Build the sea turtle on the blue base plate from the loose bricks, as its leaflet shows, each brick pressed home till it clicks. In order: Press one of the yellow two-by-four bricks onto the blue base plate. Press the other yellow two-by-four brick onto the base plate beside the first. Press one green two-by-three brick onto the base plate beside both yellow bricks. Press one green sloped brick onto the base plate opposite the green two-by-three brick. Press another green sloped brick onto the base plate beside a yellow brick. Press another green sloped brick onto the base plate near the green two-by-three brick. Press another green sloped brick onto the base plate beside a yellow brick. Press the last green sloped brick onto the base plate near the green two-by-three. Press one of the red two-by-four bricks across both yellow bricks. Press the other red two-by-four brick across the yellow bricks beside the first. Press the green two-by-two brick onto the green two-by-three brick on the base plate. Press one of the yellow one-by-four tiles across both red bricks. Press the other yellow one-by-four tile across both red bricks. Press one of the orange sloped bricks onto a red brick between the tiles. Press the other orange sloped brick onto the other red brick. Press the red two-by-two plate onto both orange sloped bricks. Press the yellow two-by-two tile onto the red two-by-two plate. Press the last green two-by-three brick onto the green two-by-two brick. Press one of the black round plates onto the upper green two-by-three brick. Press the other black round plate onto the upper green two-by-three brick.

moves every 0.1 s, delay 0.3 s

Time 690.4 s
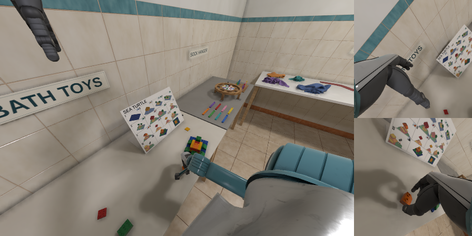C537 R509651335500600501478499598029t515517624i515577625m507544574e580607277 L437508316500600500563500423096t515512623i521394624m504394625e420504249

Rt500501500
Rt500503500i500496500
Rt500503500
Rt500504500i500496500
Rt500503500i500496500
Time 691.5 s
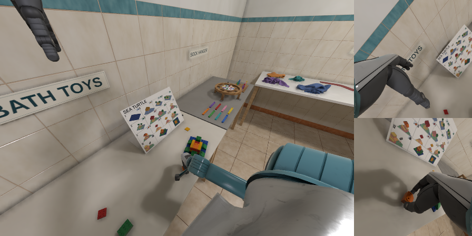C537 R509652335500600501478499598017t515524624i515568625m507544574e580607276 L437508316500600500563500423096t515512623i521394624m504394625e420504249

Rm500500497
Rm500500497
Rm500500497
hold
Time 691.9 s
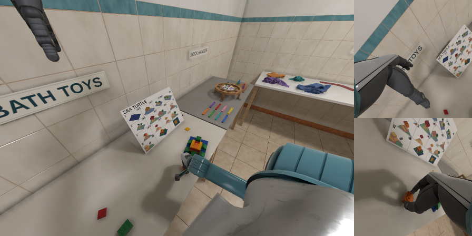C537 R510652335500600501478499598015t515526624i515567625m507544570e580607276 L437508316500600500563500423096t515512623i521394624m504394625e420504249

R500498500i502486496m500500497
R500489500
R501478503500499500500m500500497
R506465511500494500500e512489523
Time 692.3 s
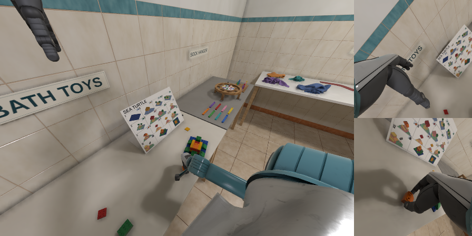C537 R509652335500600501478499598015t515526624i515567625m507544566e580607276 L437508316500600500563500423096t515512623i521394624m504394625e420504249

R511457519499486500500
R516463528499478500500
R519473536499473500500
R521483539500471500500
